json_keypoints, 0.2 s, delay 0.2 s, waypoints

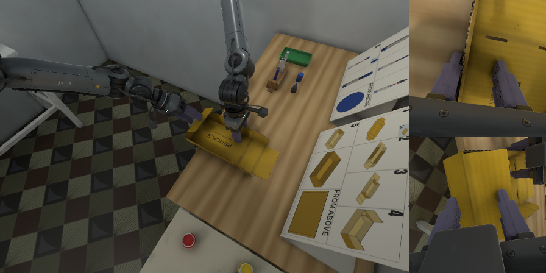R 251 -90 869, 68 33 -66, 70 -1 72, 52. L 422 -39 817, 24 2 -97, -1 -100 -3, 43. Base. Camera 530 -448 1445, -30 45 -84, 86 50 -4
{"right": {"points": [169.2, -130.0, 947.9, 225.4, -89.6, 843.4, 275.9, -90.4, 895.2]}, "left": {"points": [393.2, -42.1, 933.4, 421.9, -70.6, 816.2, 422.3, -7.8, 817.8]}, "base": [0.0, 0.0, 0.000]}

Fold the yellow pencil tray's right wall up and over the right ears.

{"right": {"points": [168.0, -131.0, 946.4, 229.7, -90.7, 847.9, 268.0, -91.3, 886.7]}, "left": {"points": [392.5, -41.1, 925.7, 420.2, -68.5, 807.9, 420.0, -5.3, 810.1]}, "base": [0.0, -0.3, 0.000]}
